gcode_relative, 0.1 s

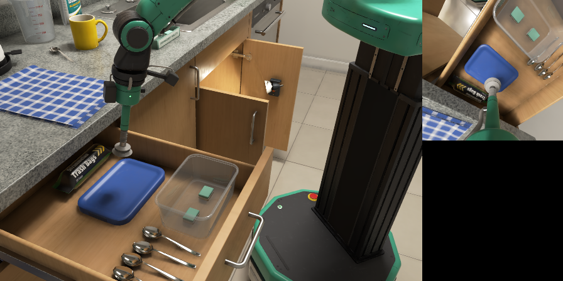R 706 36 872, 20 1 -98, 0 100 1, 40. Camera 762 731 1378, -30 -76 -58, -93 36 1

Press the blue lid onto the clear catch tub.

G91 G1 X-0.1 Y0.1 Z-8.6
